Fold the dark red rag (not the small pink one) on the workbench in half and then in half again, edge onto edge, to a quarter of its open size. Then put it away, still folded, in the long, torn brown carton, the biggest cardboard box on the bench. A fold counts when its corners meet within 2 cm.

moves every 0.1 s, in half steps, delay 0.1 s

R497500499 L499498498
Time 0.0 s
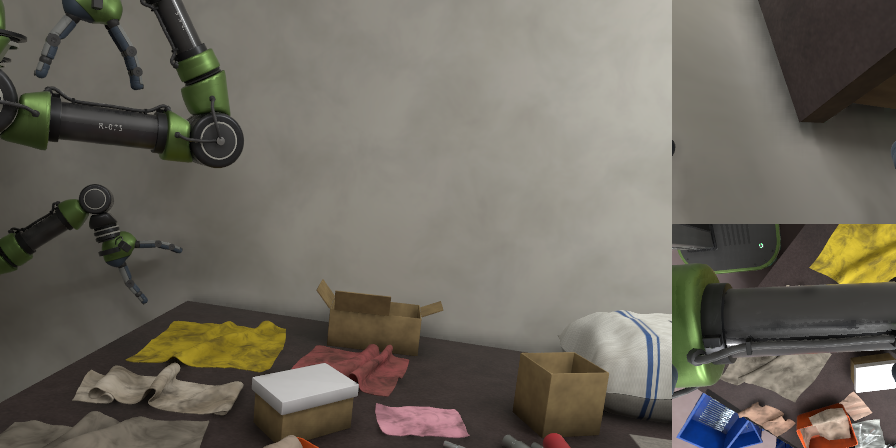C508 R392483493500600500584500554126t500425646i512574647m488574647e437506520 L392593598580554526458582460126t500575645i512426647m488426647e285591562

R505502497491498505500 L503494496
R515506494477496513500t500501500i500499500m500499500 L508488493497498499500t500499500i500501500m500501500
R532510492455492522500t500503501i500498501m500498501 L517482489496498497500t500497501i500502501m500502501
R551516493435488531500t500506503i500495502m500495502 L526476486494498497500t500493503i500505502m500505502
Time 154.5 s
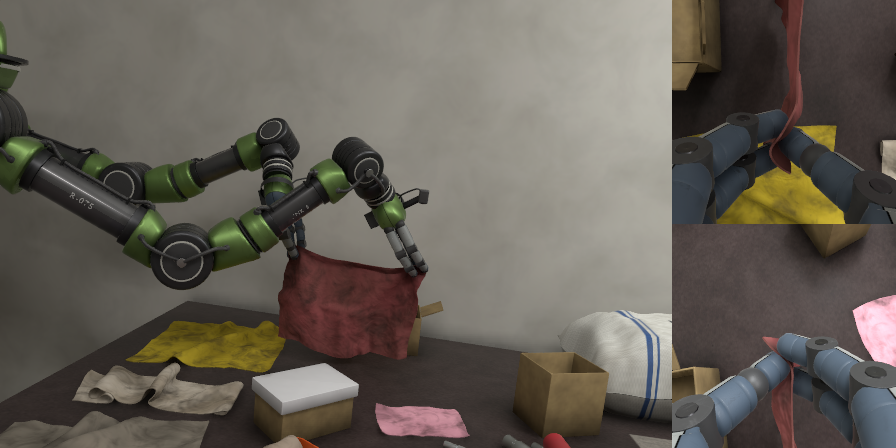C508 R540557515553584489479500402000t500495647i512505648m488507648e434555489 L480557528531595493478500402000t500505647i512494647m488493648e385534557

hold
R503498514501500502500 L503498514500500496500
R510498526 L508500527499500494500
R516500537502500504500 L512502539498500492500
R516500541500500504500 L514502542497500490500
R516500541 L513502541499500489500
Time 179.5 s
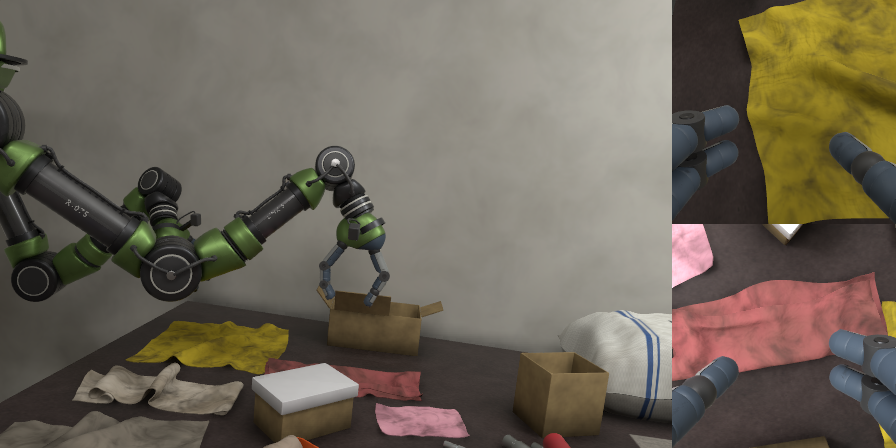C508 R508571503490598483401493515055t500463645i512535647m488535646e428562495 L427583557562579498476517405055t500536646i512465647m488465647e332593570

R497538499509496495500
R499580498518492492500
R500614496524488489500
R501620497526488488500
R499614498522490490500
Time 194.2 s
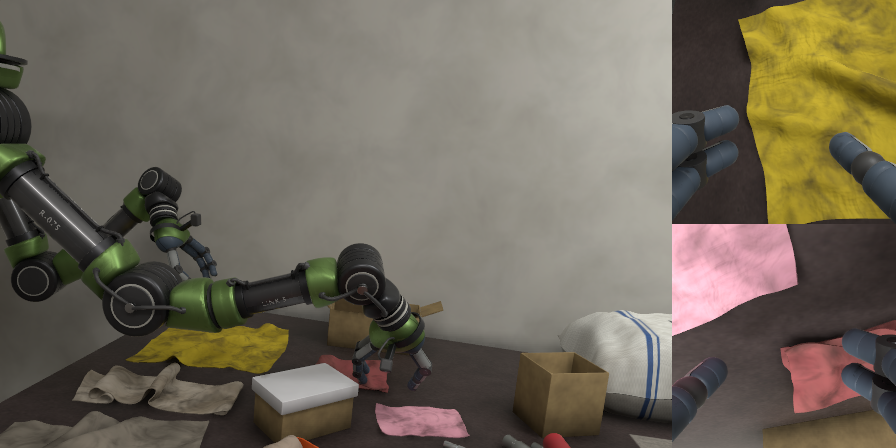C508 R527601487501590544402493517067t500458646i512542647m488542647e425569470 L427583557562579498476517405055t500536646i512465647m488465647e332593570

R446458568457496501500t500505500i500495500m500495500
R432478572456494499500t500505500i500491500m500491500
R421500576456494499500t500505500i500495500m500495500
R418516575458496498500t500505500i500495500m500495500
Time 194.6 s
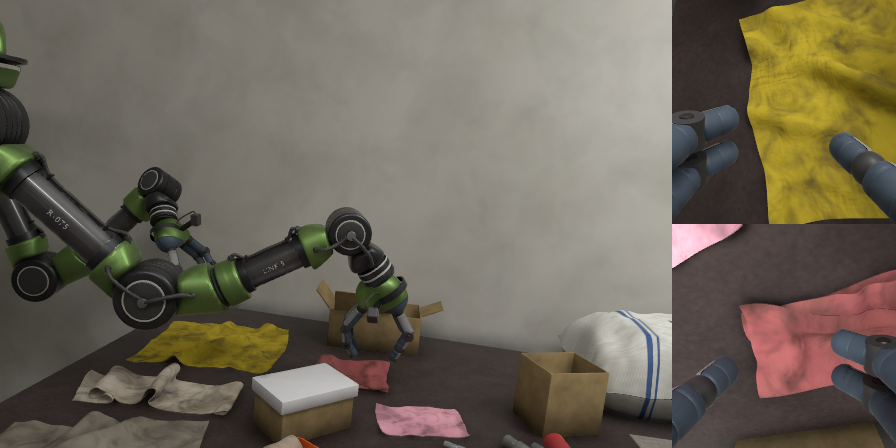C508 R520593497499598520401496516053t500465646i512535646m488535647e423571481 L427583557562579498476517405055t500536646i512465647m488465647e332593570

R431536561470498498500t500502500i500499500m500499500
R450554541t500507498i500494499m500494499
R470564524t500503500i500497500m500497500
R482562512t500506499i500496499m500495499
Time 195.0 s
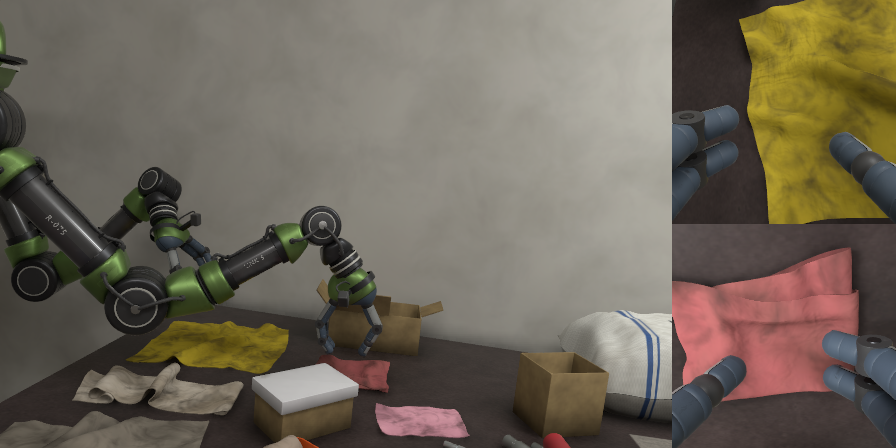C508 R509598508500600501401500514044t500469645i512530646m488530647e415577489 L427583557562579498476517405055t500536646i512465647m488465647e332593570

R490550508t500499500i500501500m500500501
R495534503t500499500i500500501
R496520502t500498501
hold
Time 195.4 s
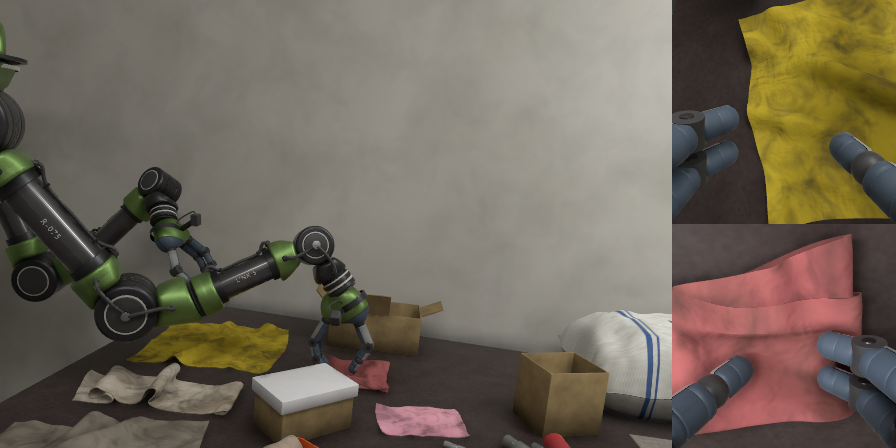C508 R507608510499600501401499514039t500472645i512528646m488528647e411580490 L427583557562579498476517405055t500536646i512465647m488465647e332593570

hold
Rm500500499
hold
Rt500499500
Rt500505500i500494500m500496500
hold
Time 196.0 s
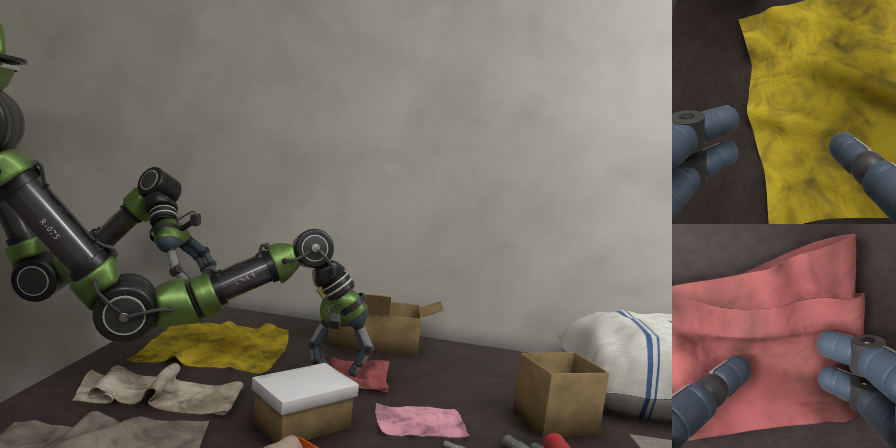C508 R507609510500600501401499514040t500471645i512528647m488528646e411580489 L427583557562579498476517405055t500536646i512465647m488465647e332593570

hold
Rt500505500i500495500m500496500
Rt500505500i500495500m500496500
Rt500505500i500495500m500496500
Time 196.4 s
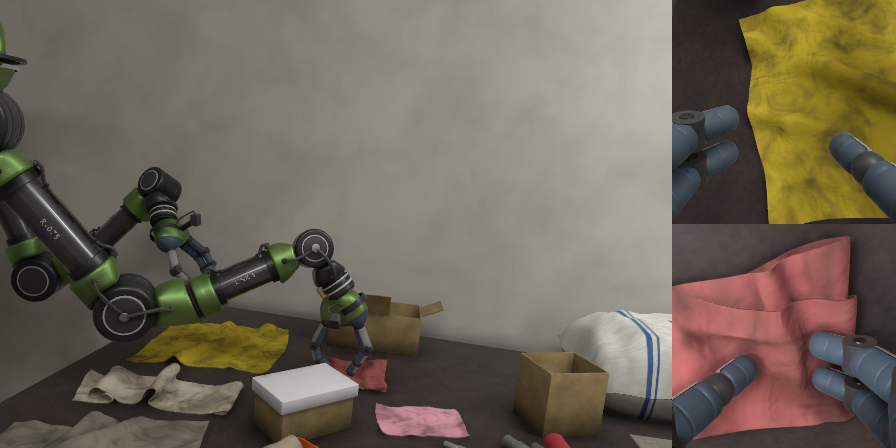C508 R507609510500600501401500514031t500476645i512523647m488524646e411580490 L427583557562579498476517405055t500536646i512465647m488465647e332593570

Rt500505500i500495500m500496500
Rt500505500i500495500m500496500
Rt500505500i500495500m500496500
Rt500505500i500495500m500496500
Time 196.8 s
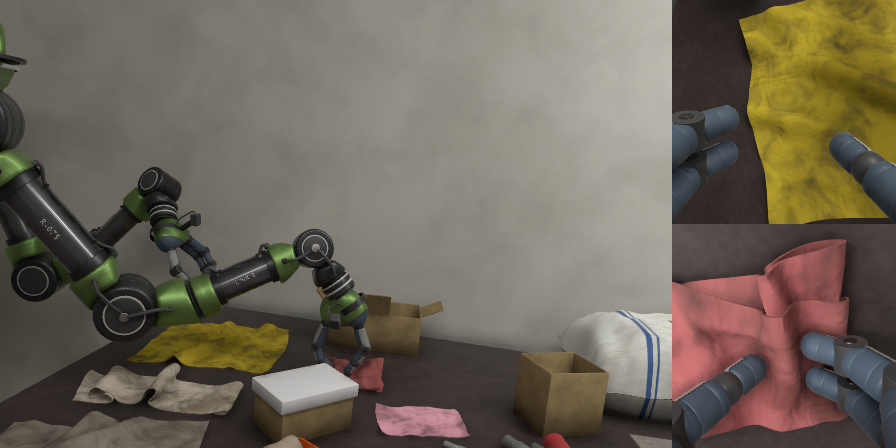C508 R507609510500600501401500514020t500481645i512518647m488520646e411581489 L427583557562579498476517405055t500536646i512465647m488465647e332593570

Rt500505500i500495500m500496500
Rt500505500i500495500m500496500
Ri500495500m500496500
Rm500496500
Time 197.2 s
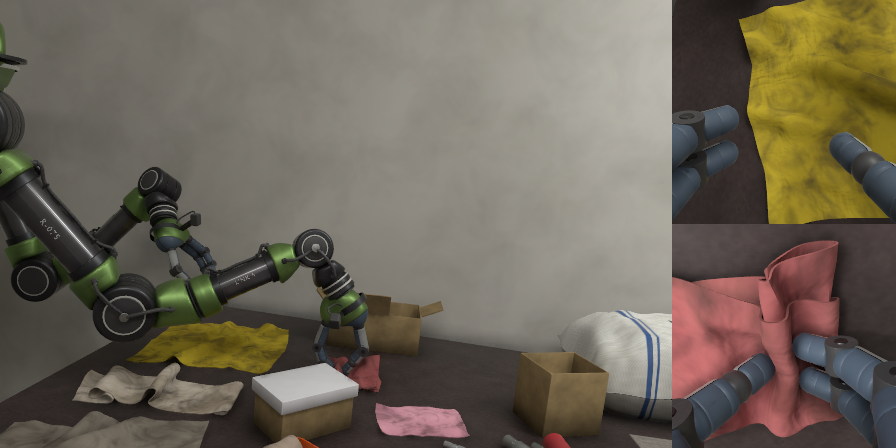C508 R507609510500600501401500514011t500487646i512513647m488516646e411581489 L427583557562579498476517405055t500536646i512465647m488465647e332593570

Rm500496500
Ri500498499m500499500
Rt500509496i500493497m500494498
Rt500516493i500488495m500490496
Rt500515493m500490496
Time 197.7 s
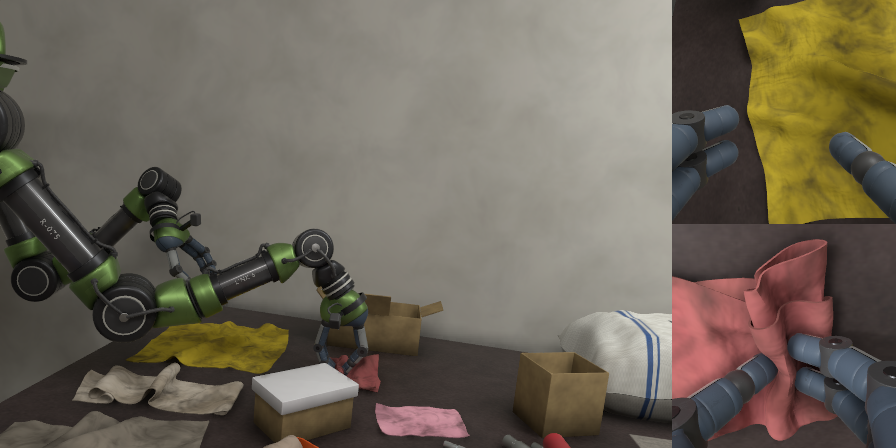C508 R507609510500600501401500514006t500489645i512510646m488513646e411581489 L427583557562579498476517405055t500536646i512465647m488465647e332593570

Rt500511495i500491497m500493497
Rt500509496i500492497m500494498
Rt500508496i500493497m500495498
Rt500508497i500493498
Rt500507497i500494498m500496498
R497498499
R499486498m500496499
R502472499t500507497
R506454499
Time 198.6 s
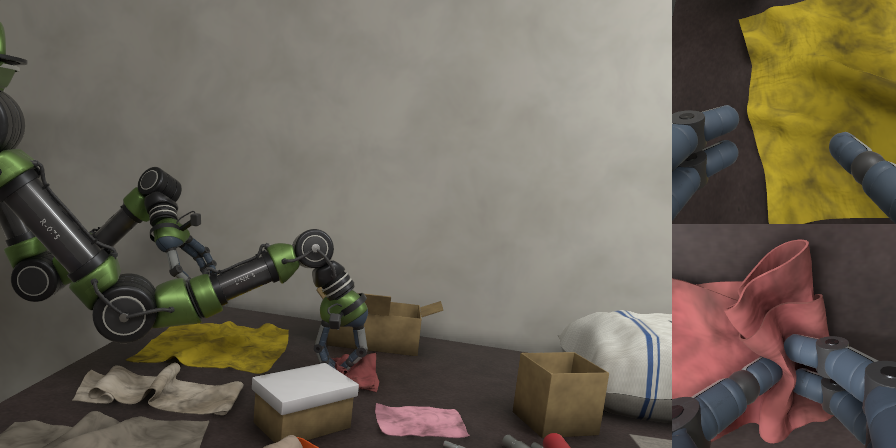C508 R507608510499600501401499514001t500491644i512509646m488510645e411581489 L427583557562579498476517405055t500536646i512465647m488465647e332593570

R513444499499500498500i500495498
R526430497500500496500t500506498m500497499
R538422498499500494500
R548420496500500491500
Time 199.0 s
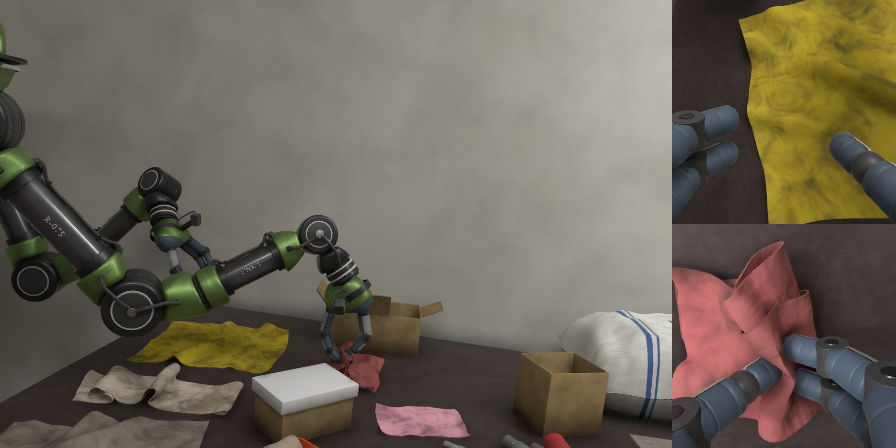C508 R509600509500600500401500514001t500491644i512508646m488510646e414578490 L427583557562579498476517405055t500536646i512465647m488465647e332593570

R554424495500500491500
R565436494499498485500t500505498i500496499m500498499
R574450494498496480500t500504498
R581462494497496479500
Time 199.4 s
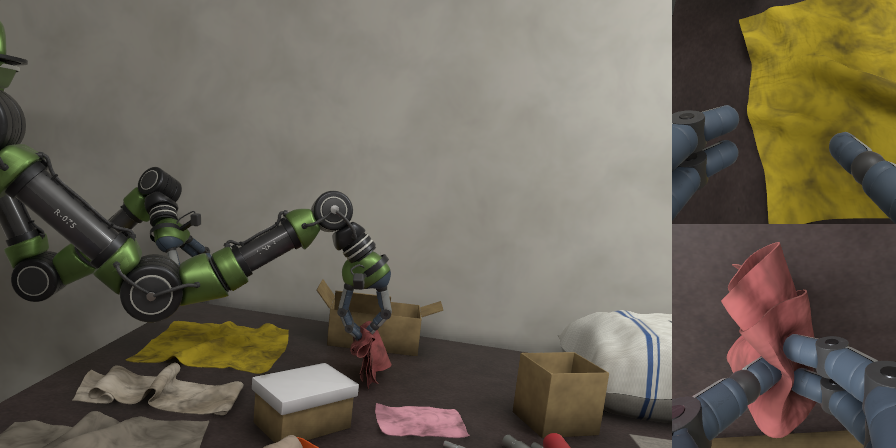C508 R518588508505600500401505514001t500491645i512509646m488510646e422570491 L427583557562579498476517405055t500536646i512465647m488465647e332593570

R587468493498496476500i500496499
R590472494498496476500t500504499m500499500
R586476494498496476500
R559482495
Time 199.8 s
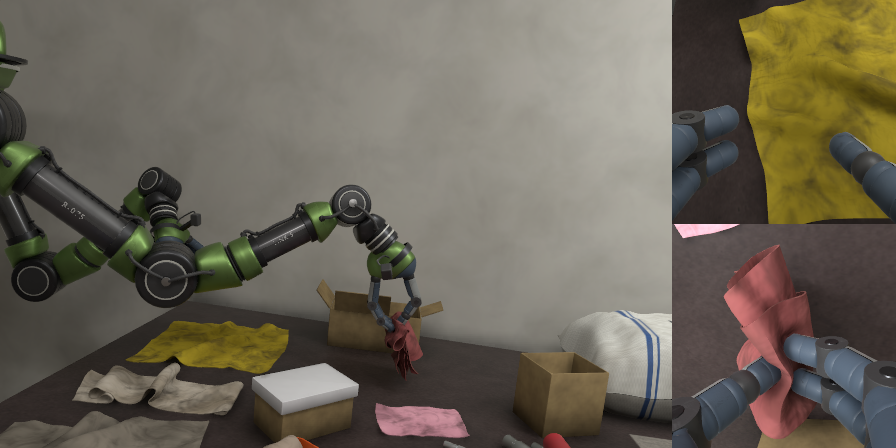C508 R533583507518598498402518511001t500491645i512509646m488510645e428563491 L427583557562579498476517405055t500536646i512465647m488465647e332593570

R530488497
R507494501500500496500t500503499i500497499
Rt500502499m500499500
Ri500498499
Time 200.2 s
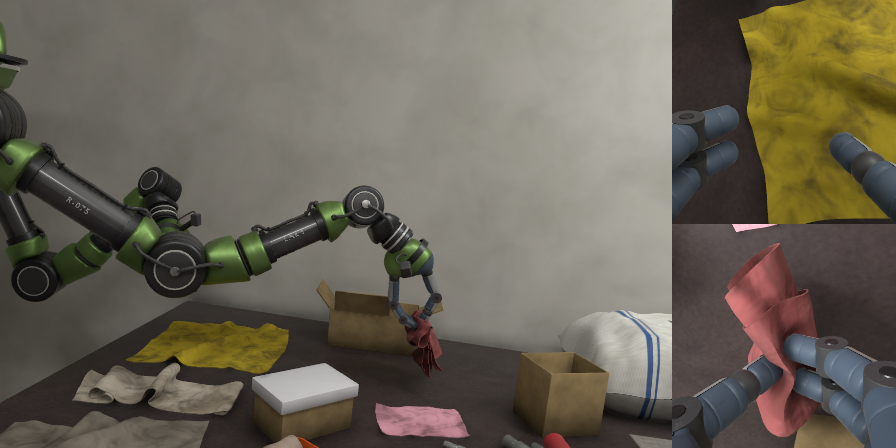C508 R541581506524597498404524510001t500491645i512509646m488511646e431559491 L427583557562579498476517405055t500536646i512465647m488465647e332593570

R497498499t500501500m500499500
R497498499i500499500m500500499
Rt500501500m500501500
hold
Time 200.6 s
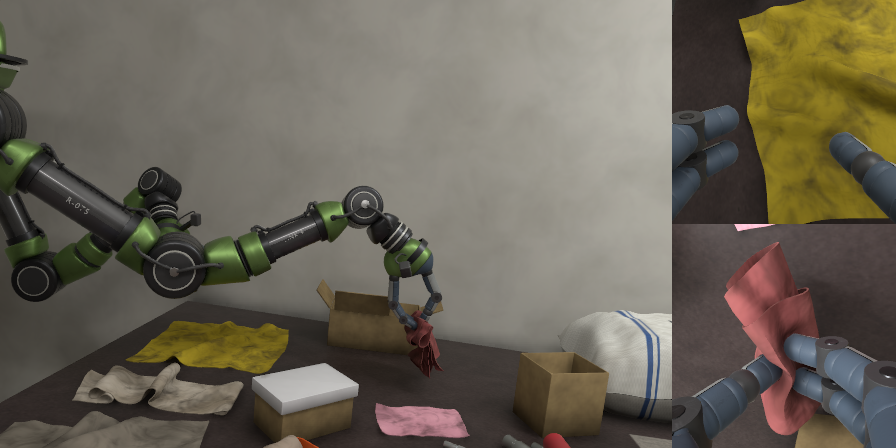C508 R541581506525597498404525510002t500491645i512509646m488511646e431560491 L427583557562579498476517405055t500536646i512465647m488465647e332593570

hold
hold
hold
hold
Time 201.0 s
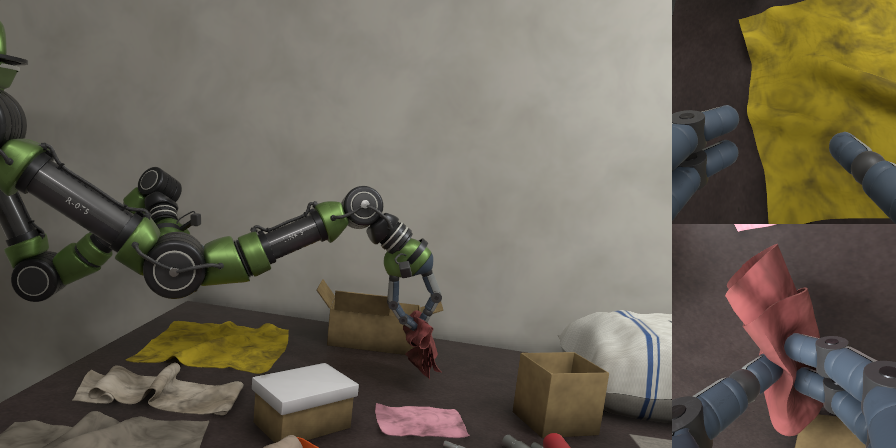C508 R541581506525597498404525510003t500491646i512509647m488512646e431560491 L427583557562579498476517405055t500536646i512465647m488465647e332593570

Rt500501500
hold
hold
Rm500499500
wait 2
R513506499499500494500
R527516499499500487500
R529526498499500485500
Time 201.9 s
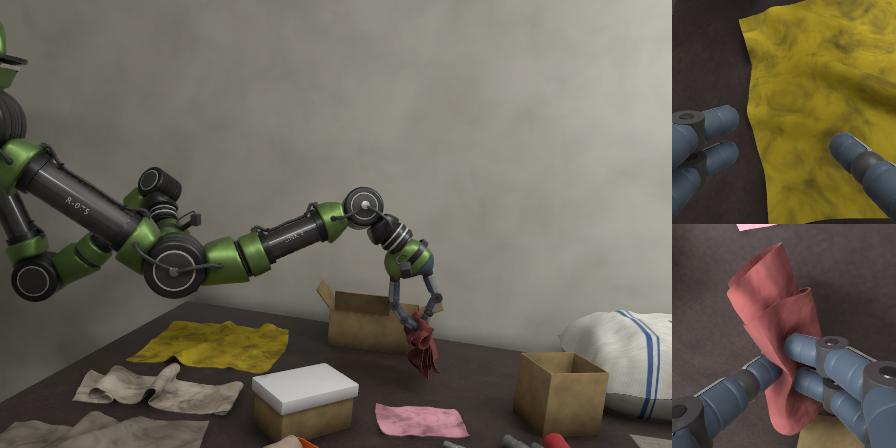C508 R542581506526596498404526510003t500491646i512509647m488512646e431560491 L427583557562579498476517405055t500536646i512465647m488465647e332593570

R520532498499500485500
R500534500499500489500
R479536503500500491500
R456532503
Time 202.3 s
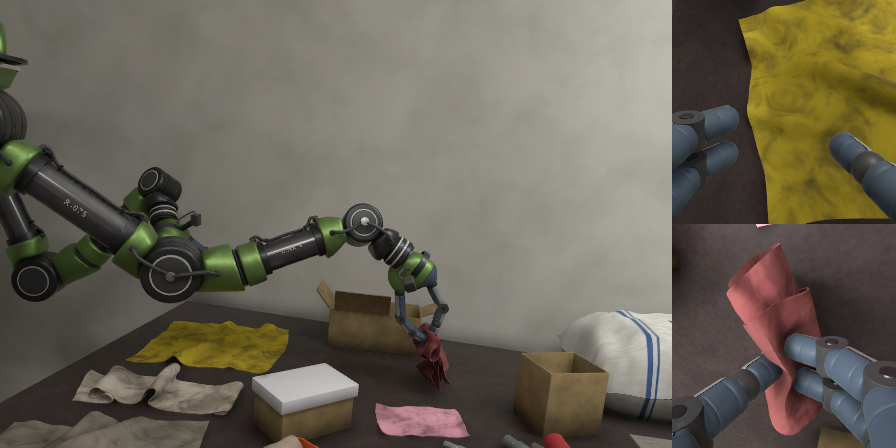C508 R546587505534594497406534510003t500491646i512509647m488512646e429562490 L427583557562579498476517405055t500536646i512465647m488465647e332593570

R438526504
R429520505
R425516505
R423516506
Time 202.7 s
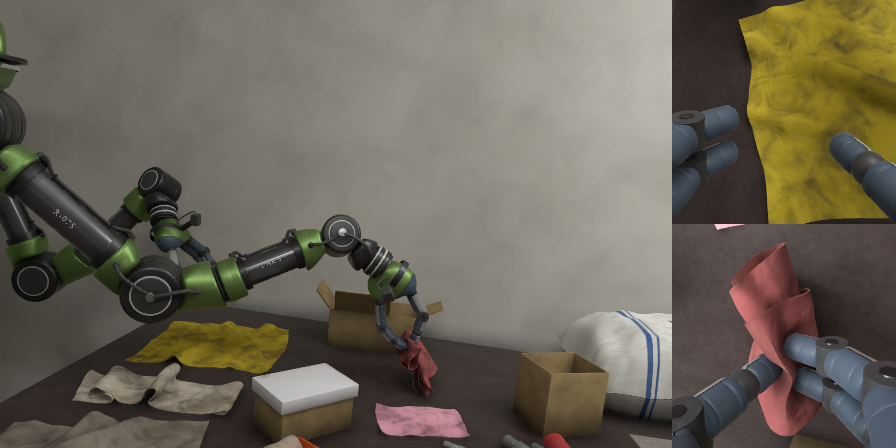C508 R536592506535593497407536510003t500491646i512509647m488512646e421571490 L427583557562579498476517405055t500536646i512465647m488465647e332593570

R424516507
R426518506
R430518506499500503500
R435524506497502504500
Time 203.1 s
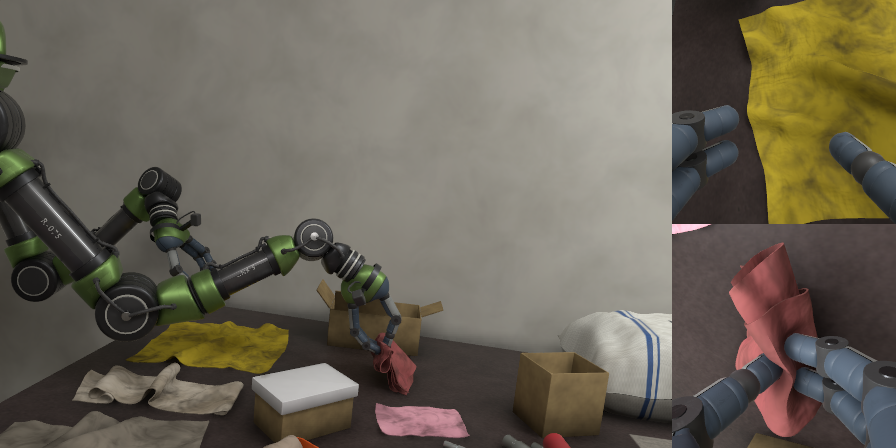C508 R524595508536593497407536510003t500491646i512509647m488512646e412580489 L427583557562579498476517405055t500536646i512465647m488465647e332593570

R441526505497502506500
R446530505495502507500
R450530505495502507500
R455528504496502509500
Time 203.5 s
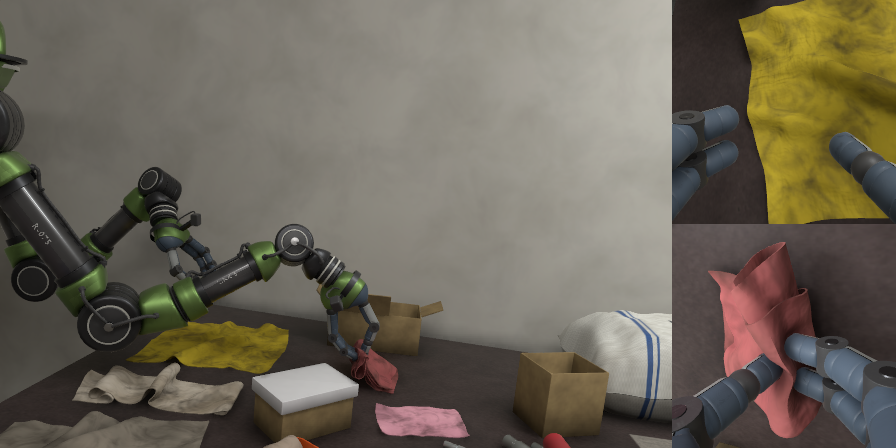C508 R514599509532594495406533510003t500491646i512509647m488512646e404585489 L427583557562579498476517405055t500536646i512465647m488465647e332593570

R457526505495502512500
R461522503495502512500
R462520502495502512500
R473514501
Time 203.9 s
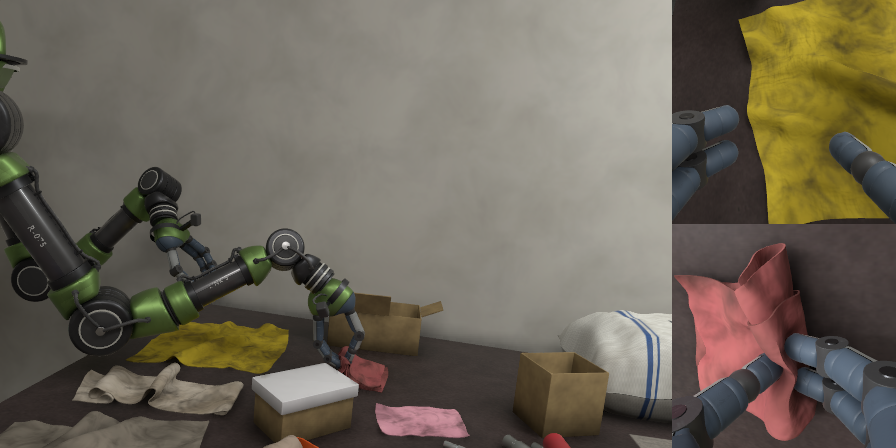C508 R507604509526596492404527511003t500491646i512509647m488512646e400587489 L427583557562579498476517405055t500536646i512465647m488465647e332593570

hold
R494500501
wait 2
R498498501
R503500501503498505500
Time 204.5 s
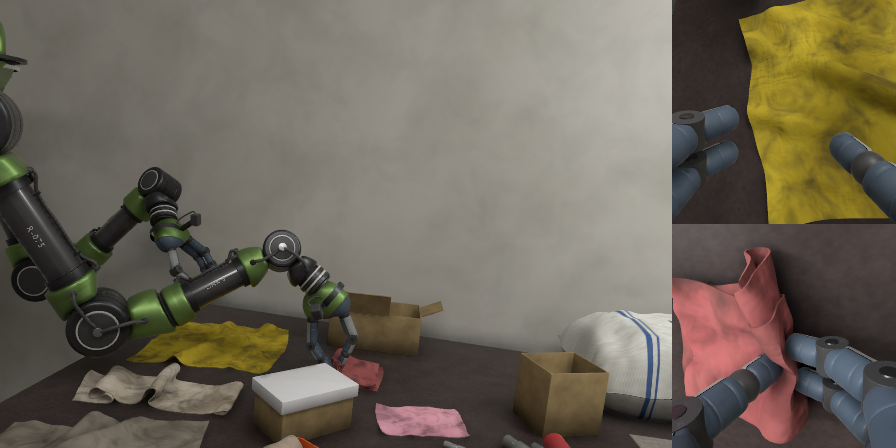C508 R505606510524597491404525511003t500491646i512509647m488512646e399588489 L427583557562579498476517405055t500536646i512465647m488465647e332593570

R509504500506498515500
R515506499510498522500
R519506497513498525500
R514506497512498521500t500500499i500499500m500501500
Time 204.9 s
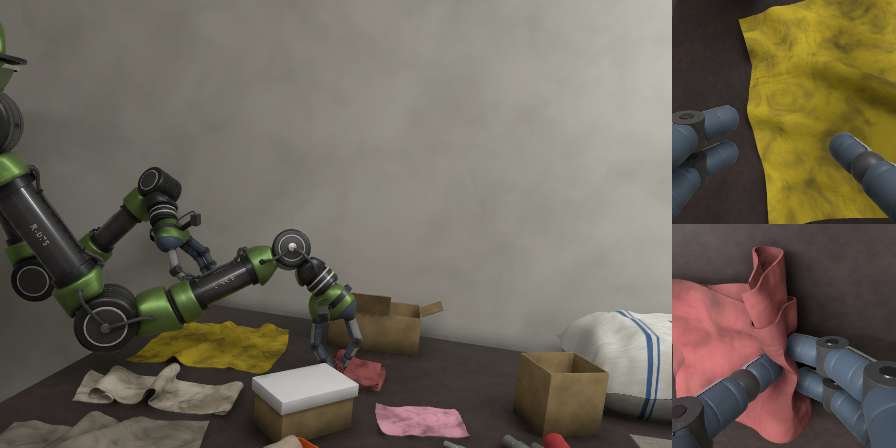C508 R506607510516599495402516511003t500491646i512509647m488512647e402586489 L427583557562579498476517405055t500536646i512465647m488465647e332593570

R508502498508498514500t500495500i500504500m500504500
Rt500489500i500510500m500507500
Rt500488500i500511499m500508500
Rt500489500
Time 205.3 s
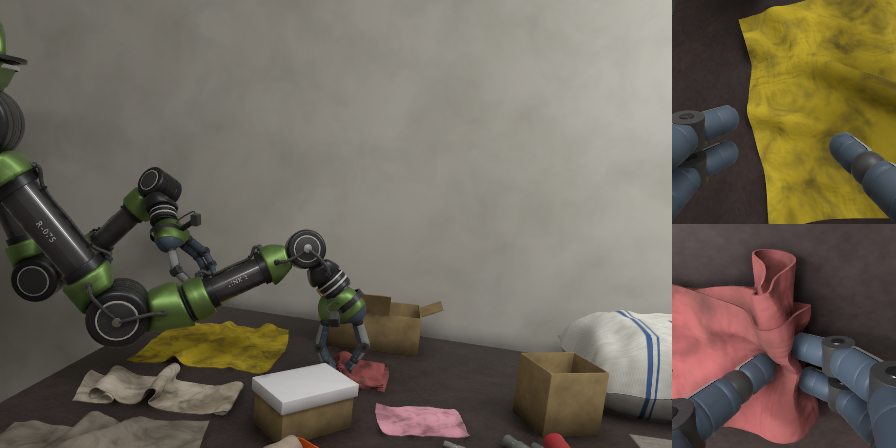C508 R508607509508600500401508510014t500484646i512514647m488516647e408583489 L427583557562579498476517405055t500536646i512465647m488465647e332593570

Rt500495500i500505500
hold
Rt500501500
R494496501t500495500i500506500m500506500
R485490501i500506500
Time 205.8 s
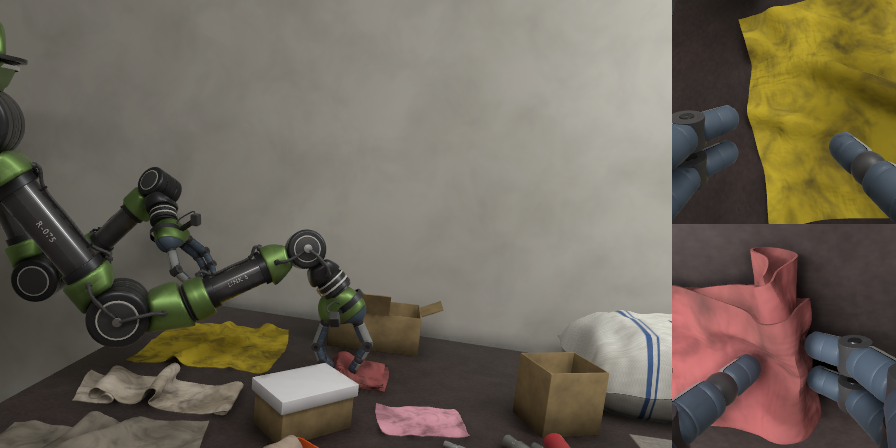C508 R508607509508600500401508510027t500477646i512521647m488521647e408583489 L427583557562579498476517405055t500536646i512465647m488465647e332593570

R479478503499500503500t500492500i500508500m500508500
R480464502498500505500t500494500i500506500m500506500
R487450501497500506500t500494500i500506500m500506500
R493436499493500508500
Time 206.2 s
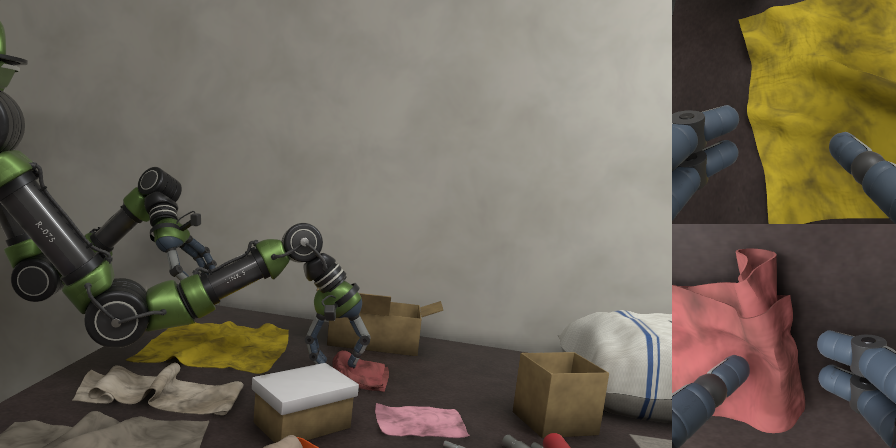C508 R505604510506600499401506510043t500469646i512529647m488529647e407583489 L427583557562579498476517405055t500536646i512465647m488465647e332593570

R499426494490502510500t500495500i500505500m500505500
R510416485484504513500
R522408470479508516500t500494500i500506500m500506500
R533402457474512519500
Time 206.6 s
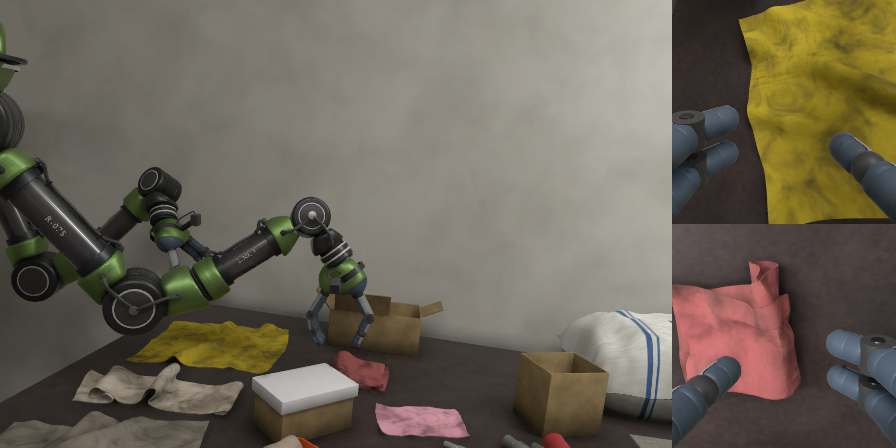C508 R506592508500600493401501511052t500465646i512534647m488534647e413578491 L427583557562579498476517405055t500536646i512465647m488465647e332593570

R533414457476512518500
R520444471
hold
hold
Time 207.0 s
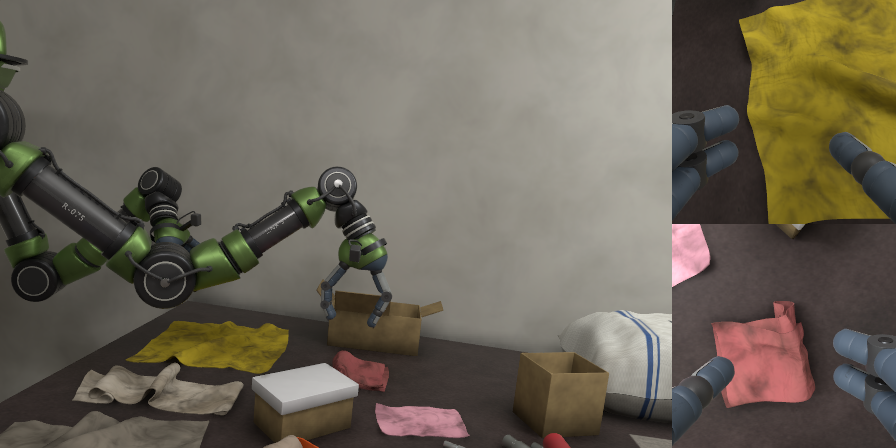C508 R510579501490598482402493518060t500461646i512538647m488538647e425565494 L427583557562579498476517405055t500536646i512465647m488465647e332593570

hold
hold
R528524510508500489500t500504500i500496500m500496500
R560550517516498475500t500505499
R583572523523498467500t500503500i500497500m500497500
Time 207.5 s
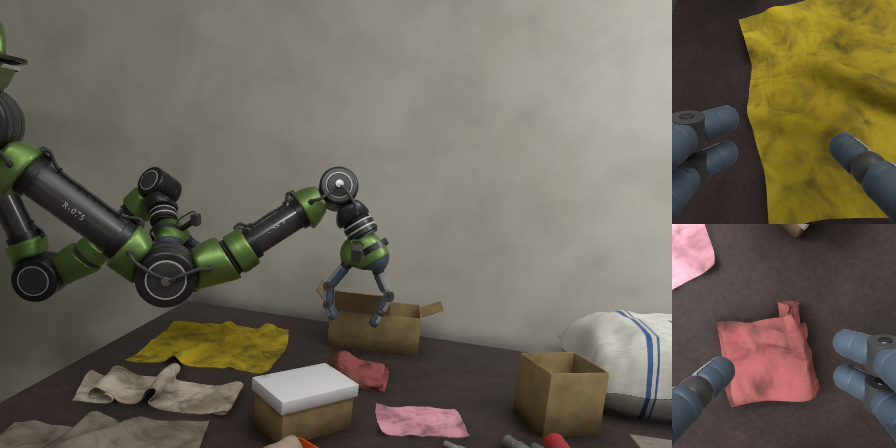C508 R513581502492598483402495517057t500462646i512536647m488537647e426565494 L427583557562579498476517405055t500536646i512465647m488465647e332593570

R588578523524498464500t500505500i500495500m500495500
R574580519521500468500t500505500i500495500m500495500
R553580514516500475500t500505500i500495500m500495500
R530578509t500502500i500498500m500498500
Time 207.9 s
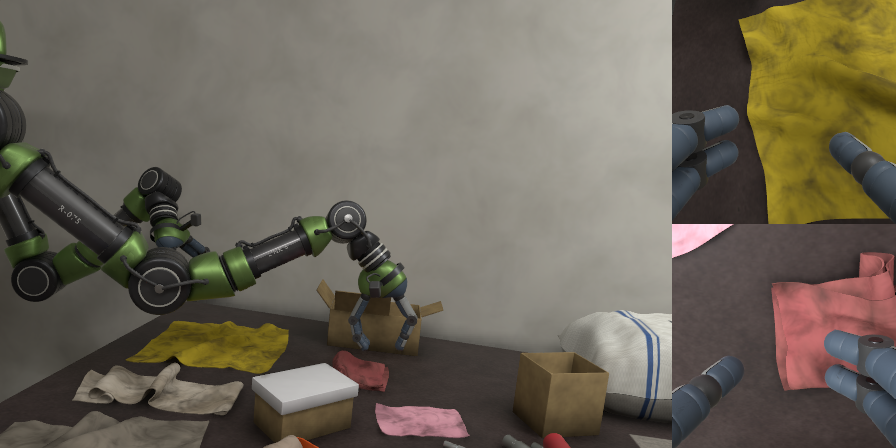C508 R527594505511599495402511517047t500468645i512531647m488531647e424567491 L427583557562579498476517405055t500536646i512465647m488465647e332593570

R512572505t500508498i500493498m500493498
R503554501t500503499i500497499m500497499
R498538501t500508499i500493499m500494499
R497520499t500498501i500501501m500501501
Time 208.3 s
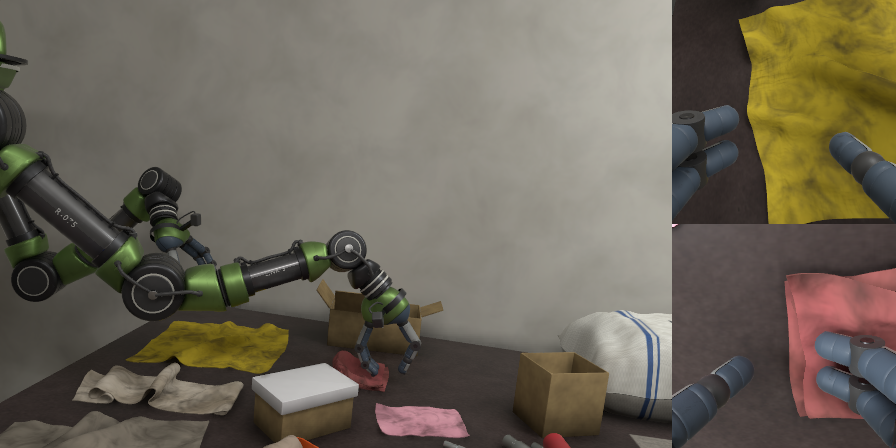C508 R530606506515599498403515517036t500473644i512527646m488527646e422570490 L427583557562579498476517405055t500536646i512465647m488465647e332593570

hold
Ri500503501
Ri500503501m500502501
Ri500503501m500503501
Ri500504501
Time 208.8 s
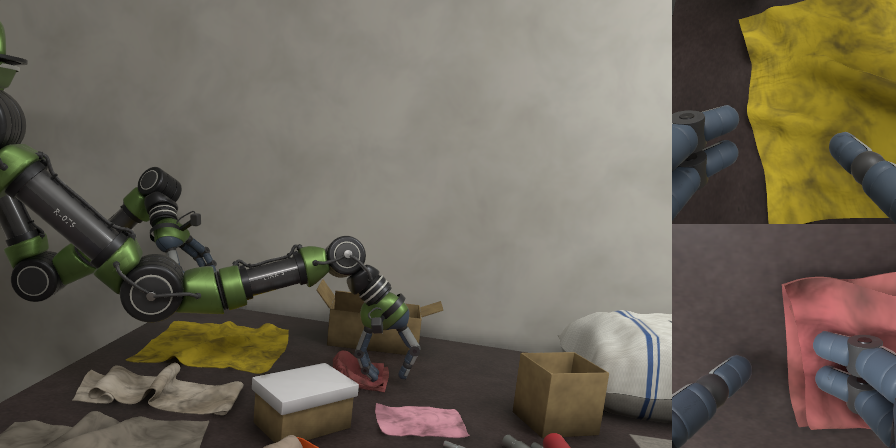C508 R530607506515599498403515517038t500472645i512526646m488527646e422571490 L427583557562579498476517405055t500536646i512465647m488465647e332593570

R500502500
R506502499m500503500
R515502499i500504500
R523502496m500503500
R529502495
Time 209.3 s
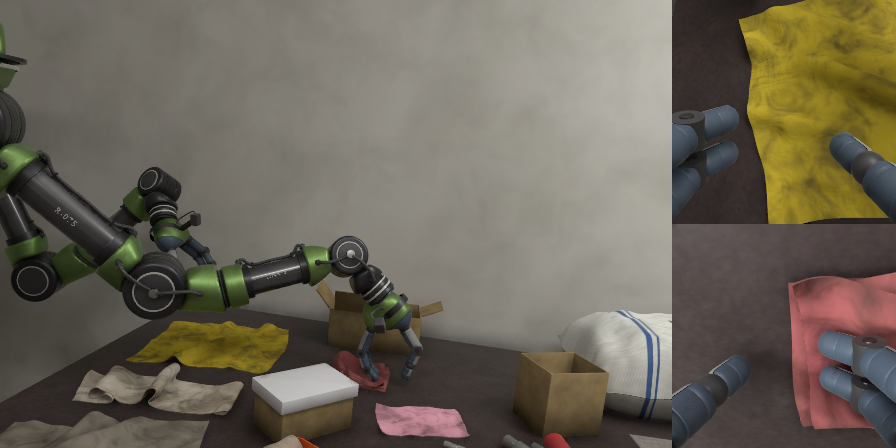C508 R532607506515599498403515517041t500472645i512529646m488529646e423570490 L427583557562579498476517405055t500536646i512465647m488465647e332593570

R534502495m500500501
R534502495i500500501
R534502495
R534504495i500499501m500499500
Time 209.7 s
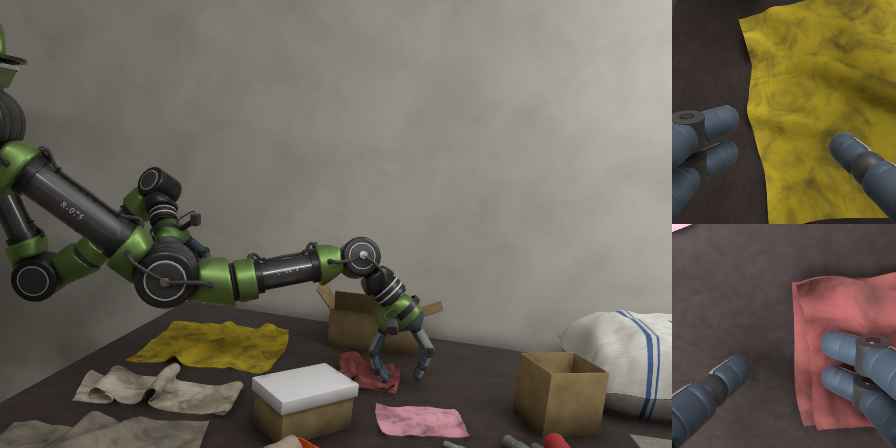C508 R537607505515599498403515517042t500472645i512530647m488530647e427564490 L427583557562579498476517405055t500536646i512465647m488465647e332593570

R534504495m500498500
R534504495i500498500
R531504494
R525504495
